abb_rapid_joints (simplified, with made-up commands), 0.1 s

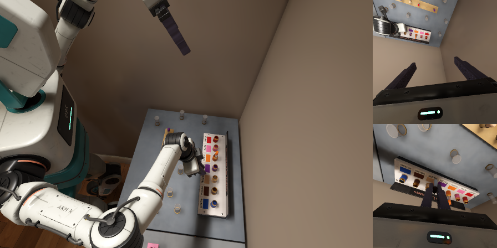R joints 108 38 -116 100 -102 64 -108, 577 -200 100, 42 -4 -91, 11 99 0, 14. L joints 139 -2 -85 36 98 -107 40, 533 39 550, 50 0 -87, 0 100 0, 128. Torso joints 318. Base. Camera 383 -514 858, 21 58 -79, 96 -28 5
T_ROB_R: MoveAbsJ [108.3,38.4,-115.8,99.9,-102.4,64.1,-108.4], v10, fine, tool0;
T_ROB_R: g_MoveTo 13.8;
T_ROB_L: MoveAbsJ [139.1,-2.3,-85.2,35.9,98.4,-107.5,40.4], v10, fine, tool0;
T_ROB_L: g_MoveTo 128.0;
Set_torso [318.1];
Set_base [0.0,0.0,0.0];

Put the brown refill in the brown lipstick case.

T_ROB_R: MoveAbsJ [109.3,42.4,-116.8,95.3,-99.5,62.4,-117.6], v400, fine, tool0;
T_ROB_R: g_MoveTo 0.0;
T_ROB_L: MoveAbsJ [139.2,-2.6,-85.2,35.1,98.3,-107.6,40.0], v40, fine, tool0;
Set_torso [316.8];
